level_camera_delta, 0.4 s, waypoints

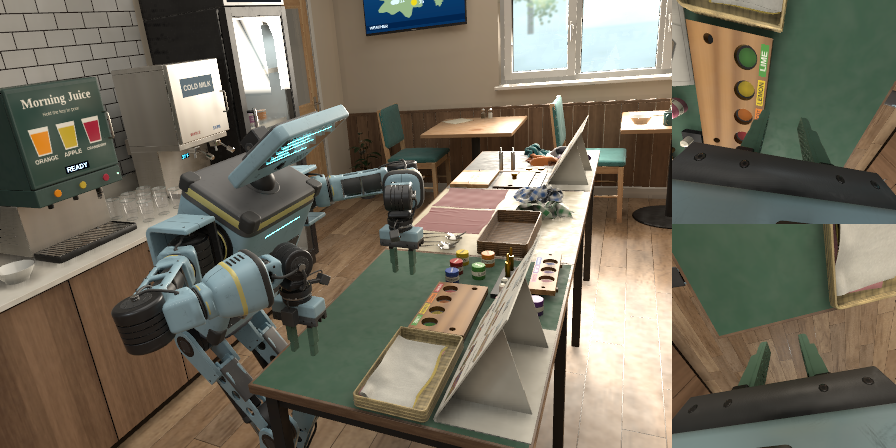R -146 636 1019, -1 100 0, 87 1 -49, 41. L 117 625 1352, 0 100 1, -87 -1 50, 41. Base. Camera 769, -4 33 94, 99 12 0

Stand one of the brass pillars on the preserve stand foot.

R501500500500500500500 L501501500500500500500 B534555446
